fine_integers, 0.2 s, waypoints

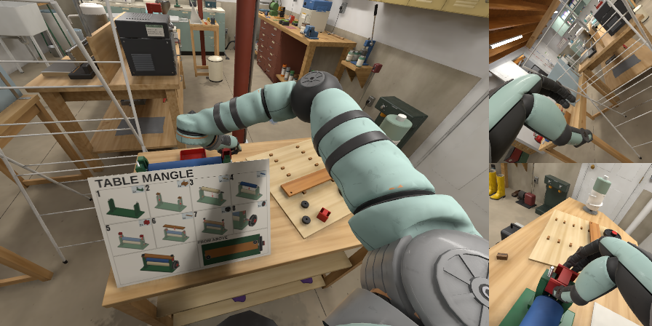R 584 -279 172, 40 -15 -91, -33 -94 1, 25, tips 12 20 104, 18 57 106, 3 58 105. L 496 398 361, 39 0 -92, -92 0 -39, 46, tips 12 -10 105, 17 -69 106, 3 -69 105. Base. Head -31 37. Camera 139 -45 601, 59 -42 -69, -52 -85 7
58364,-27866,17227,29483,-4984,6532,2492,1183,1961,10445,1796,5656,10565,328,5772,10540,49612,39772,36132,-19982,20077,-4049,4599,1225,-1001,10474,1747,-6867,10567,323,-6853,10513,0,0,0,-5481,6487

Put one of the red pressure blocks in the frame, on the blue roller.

58394,-27851,15569,29507,-4945,6545,1051,1379,3264,10144,1737,4659,10253,428,5274,10339,49632,39815,36110,-19987,20078,-4053,4610,1231,-990,10474,1742,-6931,10559,326,-6857,10509,7,-14,10,-5466,6490
